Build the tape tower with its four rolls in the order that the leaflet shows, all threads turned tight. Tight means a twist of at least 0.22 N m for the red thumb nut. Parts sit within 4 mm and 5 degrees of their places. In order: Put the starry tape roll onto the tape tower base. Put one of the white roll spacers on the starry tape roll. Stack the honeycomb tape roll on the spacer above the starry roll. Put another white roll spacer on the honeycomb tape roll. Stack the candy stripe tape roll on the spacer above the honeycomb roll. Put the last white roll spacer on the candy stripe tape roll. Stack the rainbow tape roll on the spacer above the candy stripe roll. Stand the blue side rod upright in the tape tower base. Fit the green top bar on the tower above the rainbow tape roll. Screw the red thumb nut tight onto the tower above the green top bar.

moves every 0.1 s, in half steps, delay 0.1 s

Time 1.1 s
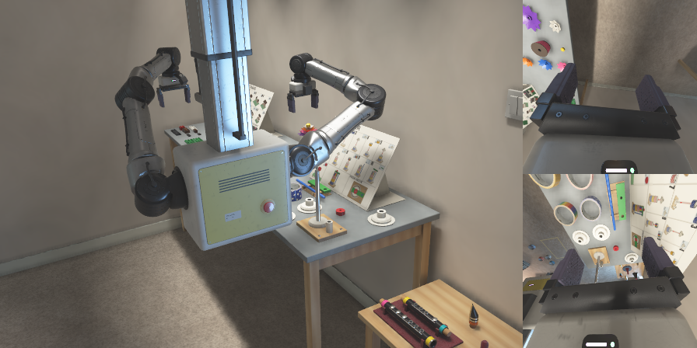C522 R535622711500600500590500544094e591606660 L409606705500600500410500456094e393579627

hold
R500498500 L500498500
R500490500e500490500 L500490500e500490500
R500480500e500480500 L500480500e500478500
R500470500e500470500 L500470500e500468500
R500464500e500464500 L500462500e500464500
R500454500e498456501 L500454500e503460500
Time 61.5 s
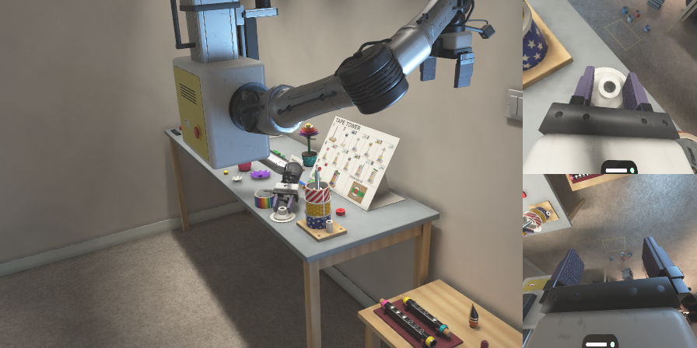C522 R602562518500600500542500409094e549546464 L506702650470545416406500533046e455638714

hold
L500500500
hold
hold
hold
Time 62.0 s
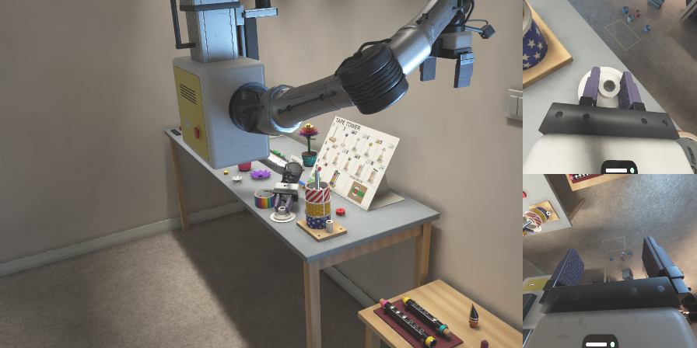C522 R602562518500600500542500409094e549546464 L506702650471545416406500533031e455638714

L500500500500500500493
L500500500500500500504
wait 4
L500472500e498482514
L500440500
L501414502
L503398500500498500500
L509392498499494498500
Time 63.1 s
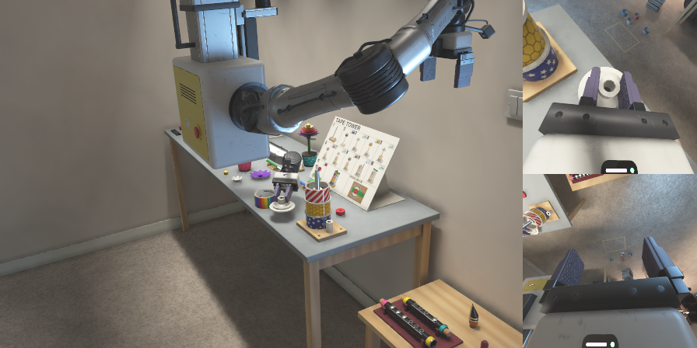C522 R602562518500600500542500409094e549546464 L507685650471546416405500532031e453630721

L516392495497492500500
L524392491498488501500
L531394491500484500500
L536398487500482500500
L540402483498480501500e515468516
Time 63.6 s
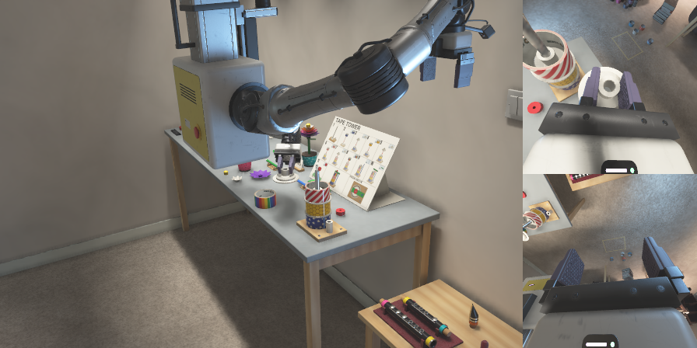C522 R602562518500600500542500409094e549546464 L514656647482546413402500520031e451620727

L549406472497478500500
L556416461499476498500
L563432445500476500500
L570450434500476500500
L571468431499476498500
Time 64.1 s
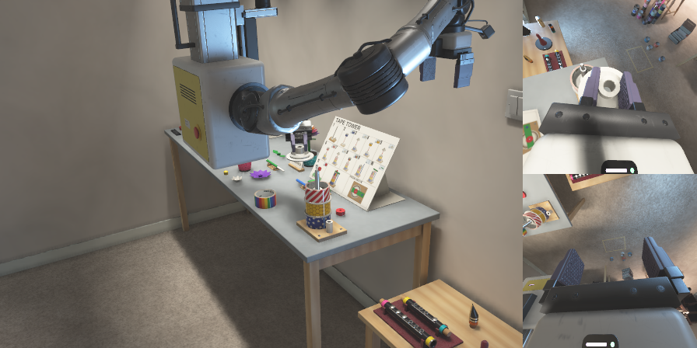C522 R602562518500600500542500409094e549546464 L530635635501546411400500498031e465618726

L564484436499478498500
L544514455500484500500
L522538480500492500500
L506532495
L500512500
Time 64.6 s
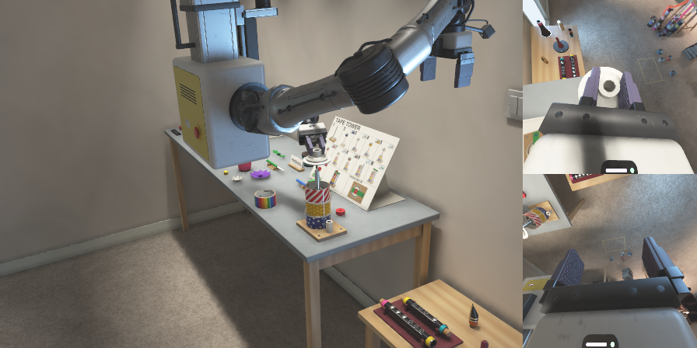C522 R602562518500600500542500409094e549546464 L540638625512545412401500487031e474623721

hold
hold
hold
hold
L500518500
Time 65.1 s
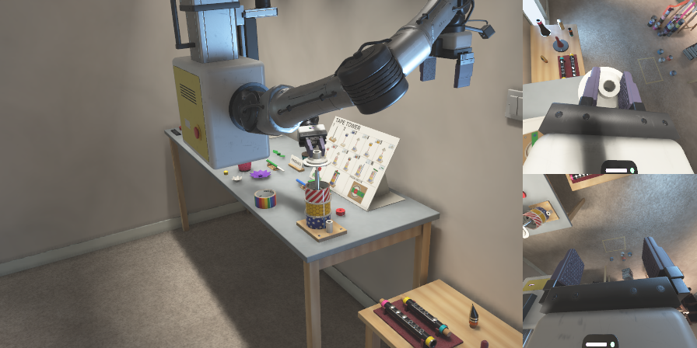C522 R602562518500600500542500409094e549546464 L540638625512545412401500487031e474623721

L499534498
L499534498
L500528500
L500522500
L500518500
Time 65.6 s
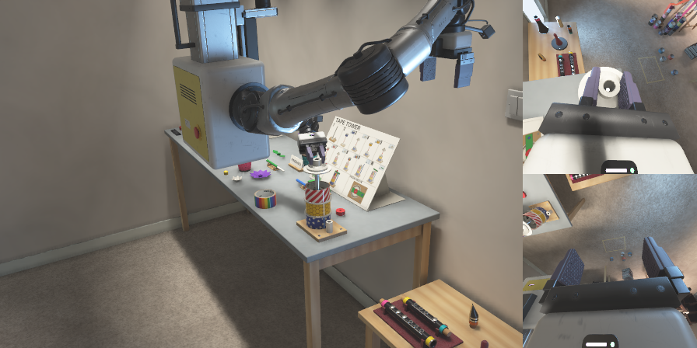C522 R602562518500600500542500409094e549546464 L539646625512545412401500487031e473626720

L498512501
hold
hold
hold
L502522499
L500544500
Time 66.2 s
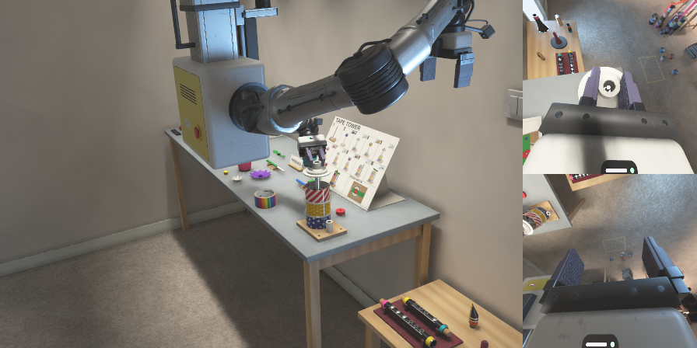C522 R602562518500600500542500409094e549546464 L539648625512546412401500487031e472628719

L500548500
L500538500e495510494
L501532502e499506496
L500526500500500500515
L500516500
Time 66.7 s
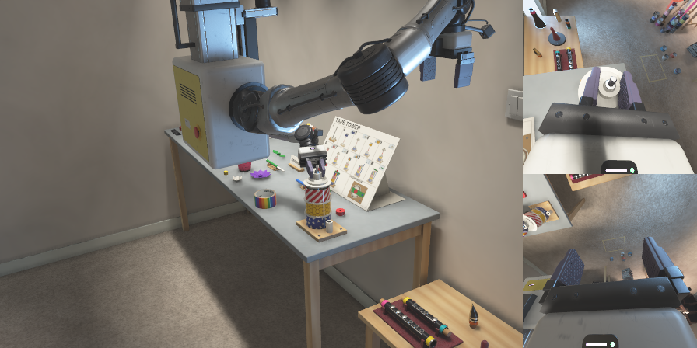C522 R602562518500600500542500409094e549546464 L539659625512545412401500487031e470631717

hold
hold
hold
hold
hold
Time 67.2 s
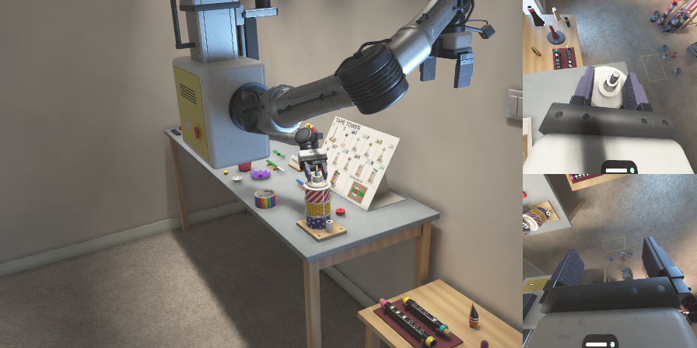C522 R602562518500600500542500409094e549546464 L539660625512545412401500487046e470631717

hold
L497484525
L493466552500500500540
L482460578500504500540
L472466591500508500540
L458492592500518500540
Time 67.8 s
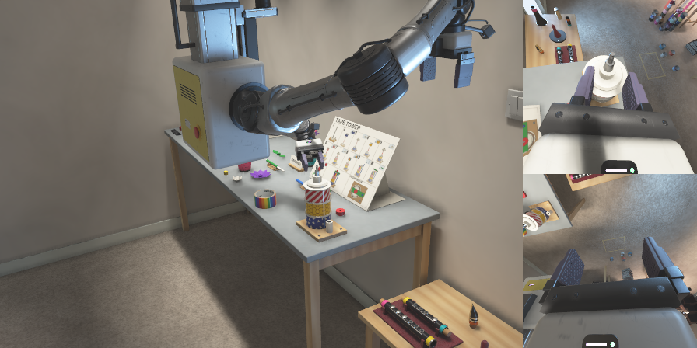C522 R602562518500600500542500409094e549546464 L536653640510545411401500489054e462624724

L444520587500528500540
L435538582498534501500
L431546580498534501500
L431548580500536500500
L431548580501536502500
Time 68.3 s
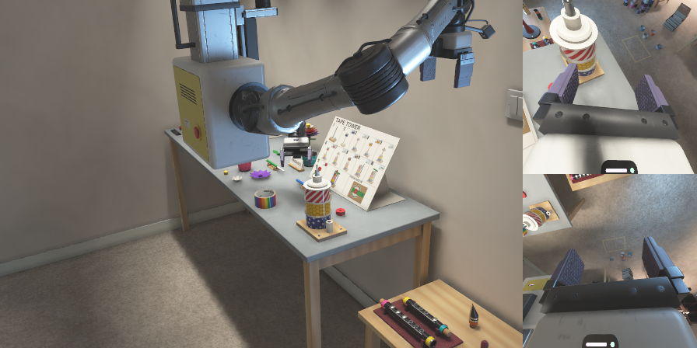C522 R602562518500600500542500409094e549546464 L519662664484545412402501519094e451619727

L432550582501536502500
L432550582500536500500
L432552579500536500500e495492504
L436558576501534502500
L450568560503526500500
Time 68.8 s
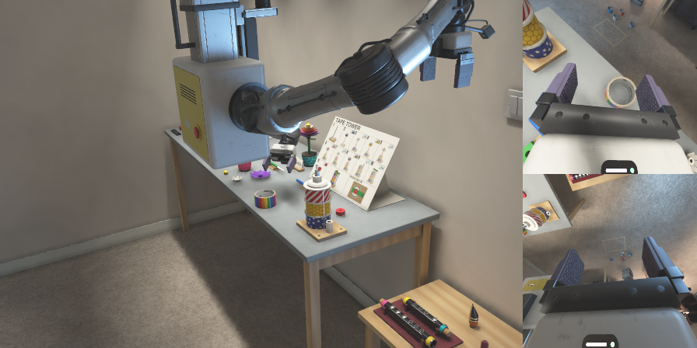C522 R602562518500600500542500409094e549546464 L501675685457545422413501549094e448617728

L467580539503518500500
L482580519501510502500
L494568505
L499540498
L499514498502502499500
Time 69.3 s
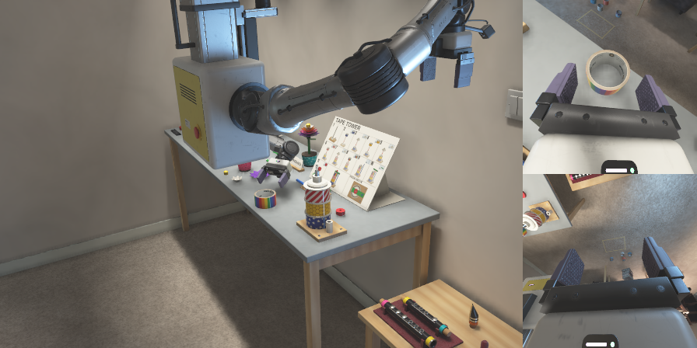C522 R602562518500600500542500409094e549546464 L496692691450545426417500556094e452625724

hold
hold
L490514485
L480526472
L477530467
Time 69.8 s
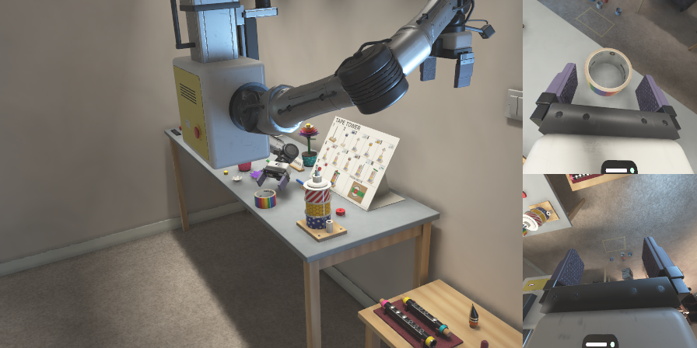C522 R602562518500600500542500409094e549546464 L494695688450545426417500556094e451626723

L479526471
L482524474
L484520477
L492512486
hold
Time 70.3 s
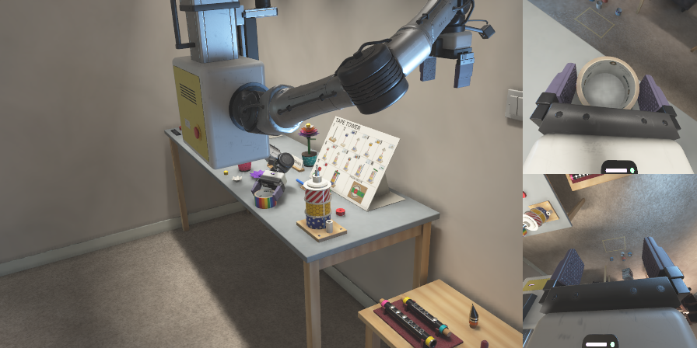C522 R602562518500600500542500409094e549546464 L489701681450545426417500556094e449629722

hold
L500500500500500500490
hold
hold
hold
hold
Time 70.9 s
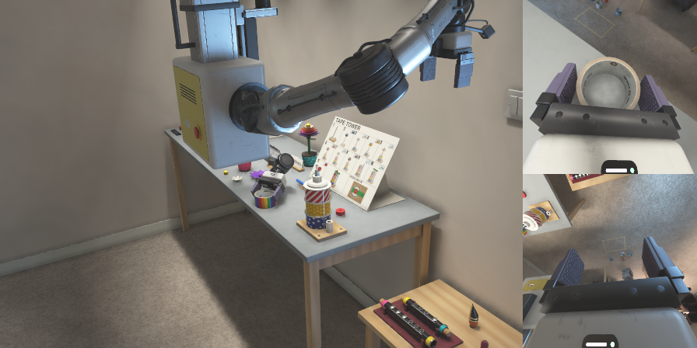C522 R602562518500600500542500409094e549546464 L489701681450546426417500556089e449629721

hold
hold
L500500500500500500495
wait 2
L500474500
L502446499
L506422495500498500500
L514410486
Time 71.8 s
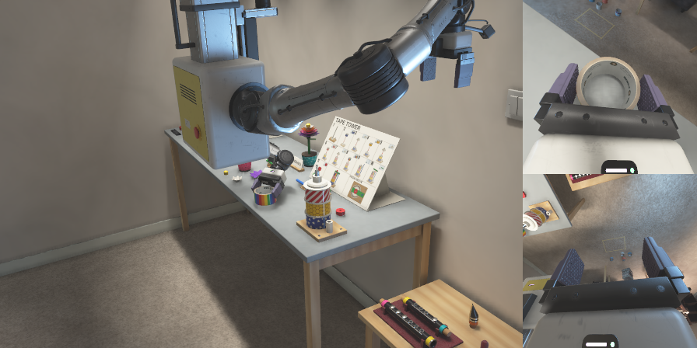C522 R602562518500600500542500409094e549546464 L490693681450546426417500556089e446624724

L526412469498496501500
L538418455498492501500e510476513
L545422447498490501500
L547424447500490500500
L546426446499488498500
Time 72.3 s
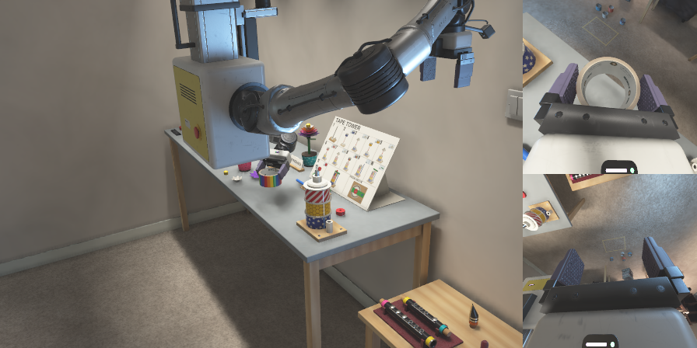C522 R602562518500600500542500409094e549546464 L499670670455546424414500551089e448618728

L546426446497484500500
L547426447498480501500
L549424446500478500500
L551424445499474498500
L551426445499472498500
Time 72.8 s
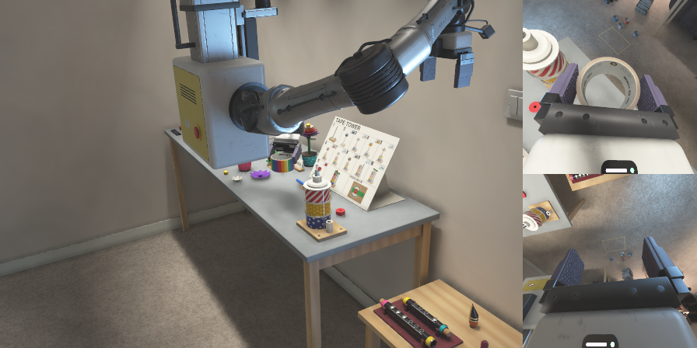C522 R602562518500600500542500409094e549546464 L512650655469546417406500535089e454616728

L551430445498468501500
L554436442498466501500
L557454440500468500500
L559474436499470498500
L559498436499472498500
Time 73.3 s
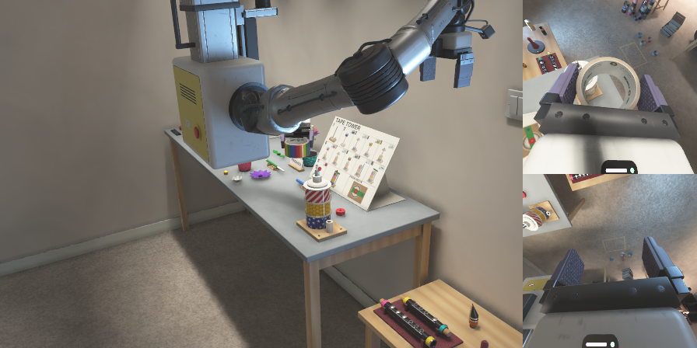C522 R602562518500600500542500409094e549546464 L527634639494546411400500507089e464618726

L557516440500474500500e549522479
L550522447500478500500e547518478
L539520459502484499500
L523514477502490499500
L508506494
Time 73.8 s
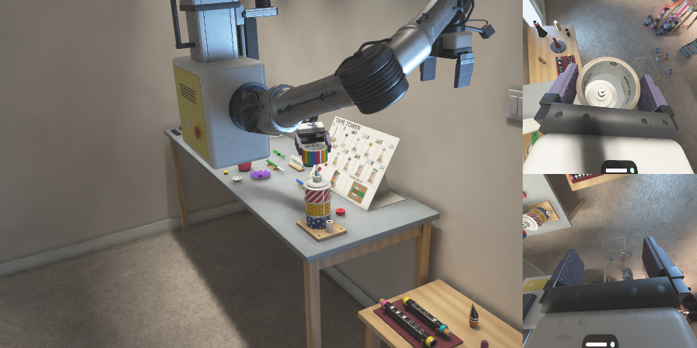C522 R602562518500600500542500409094e549546464 L539637625511545412401500487089e475622721

hold
hold
hold
hold
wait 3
L497524500
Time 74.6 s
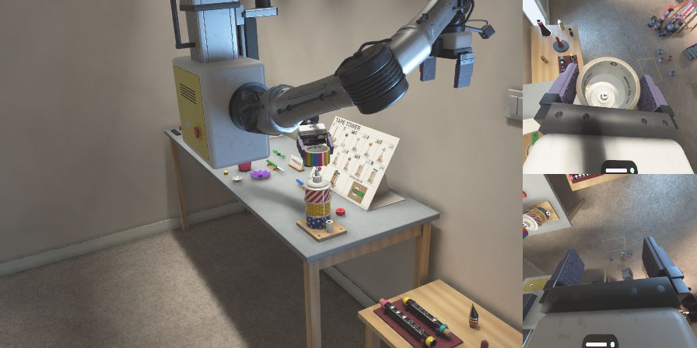C522 R602562518500600500542500409094e549546464 L540637625512545412401500486089e474622721

L496548501
L497564500
L500570500
L500560500
L500542500
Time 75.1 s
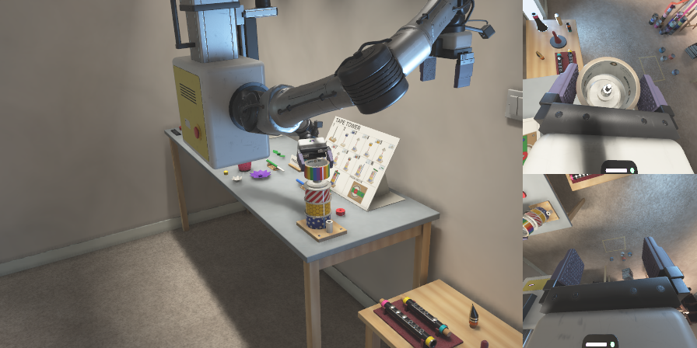C522 R602562518500600500542500409094e549546464 L539653625512545412401500487089e471629718

L501530502
L500526500500500500510
L500514500
L500506500
hold
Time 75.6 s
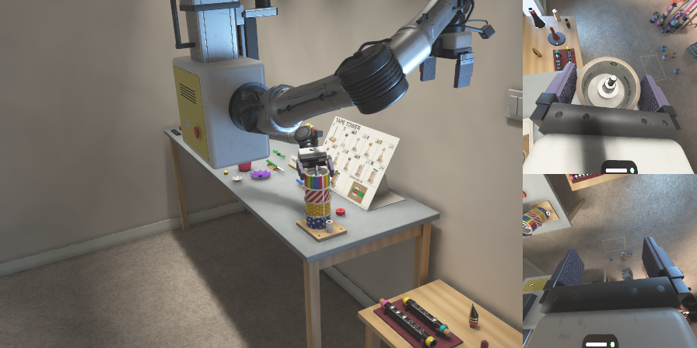C522 R602562518500600500542500409094e549546464 L539658625512545412401500487094e470631717

hold
hold
L496482524
L493466552500500500460
L491460579506498501460
L490462587511498501460
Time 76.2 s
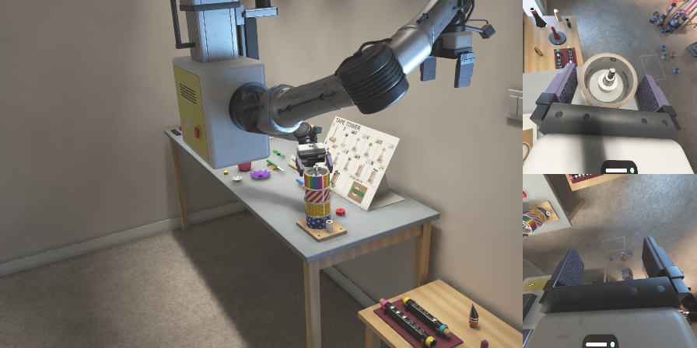C522 R602562518500600500542500409094e549546464 L538655630512545412401500486094e467628720

L495484583521496504500
L499512572529494505500
L501528563535494506460
L500532558536494507460
L500534558537492509460
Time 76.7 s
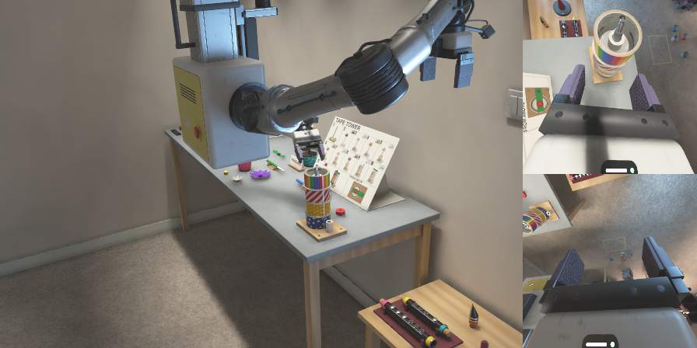C522 R602562518500600500542500409094e549546464 L537654653514566427402500482063e460615728

L500534558536492507466
L501532556536492507500
L501532556537492509500
L504530550536492510500e517484505
L506530543536494510500
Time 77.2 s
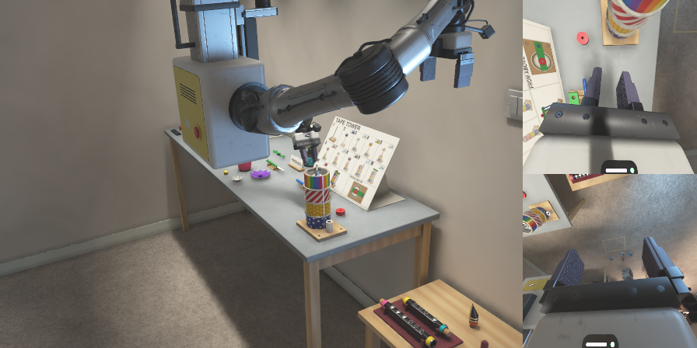C522 R602562518500600500542500409094e549546464 L537663669512588455403500474024e462611730

L510530535536494510500
L513530526534492511500
L516530518534492511500
L520528512537494511500
L523528507536494513500
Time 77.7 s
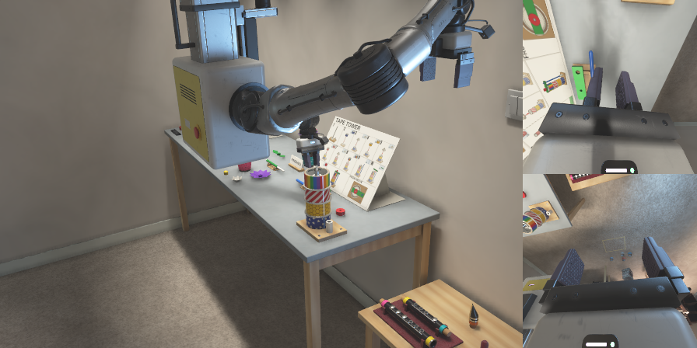C522 R602562518500600500542500409094e549546464 L541672677505599486405500468024e473613727

L525528503536492513500
L526526500536492513500
L526526500534494514500
L526526500534494514500
L526528500533492512500e563512458
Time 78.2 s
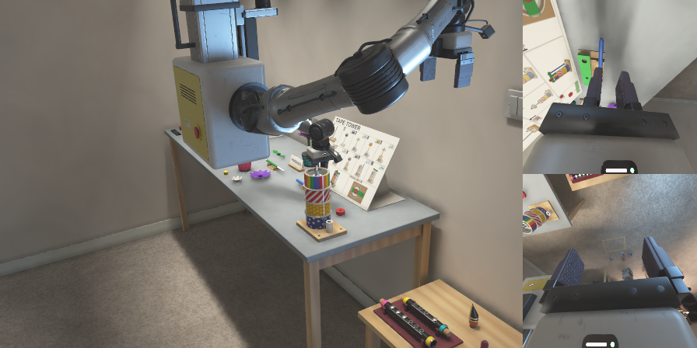C522 R602562518500600500542500409094e549546464 L548679677492598519408500462024e491617717

L521540501531492514500e556514455
L517554505527494512500e545524454
L508562507516498508500e525528465
L501558507508500504500e510524477
L498534507
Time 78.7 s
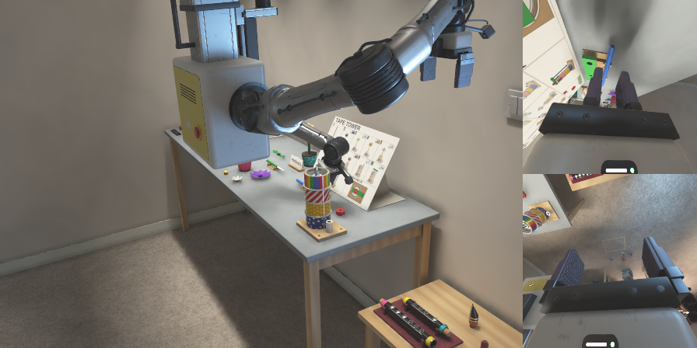C522 R602562518500600500542500409094e549546464 L552692679480589540410500457024e501623707

hold
L500500500
hold
L498504501
L497520505
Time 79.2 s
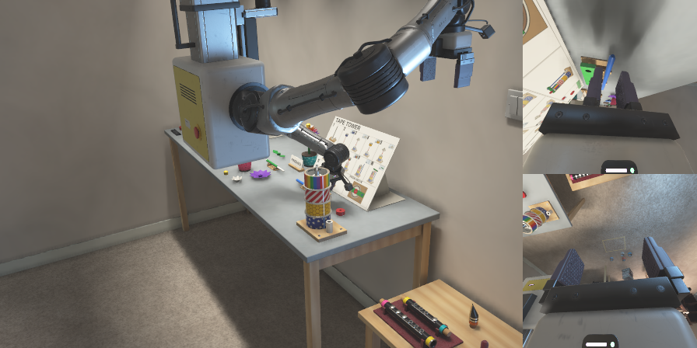C522 R602562518500600500542500409094e549546464 L552695679481589541410500457024e501624707

L493536508
L492542506
L493538508
L496536508
L496530508
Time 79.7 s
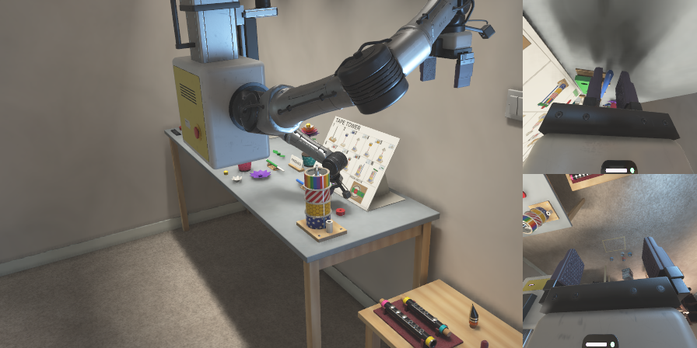C522 R602562518500600500542500409094e549546464 L550705681480589541410500457024e499628704

L498518504
L498506501
hold
L500500500500500500482
hold
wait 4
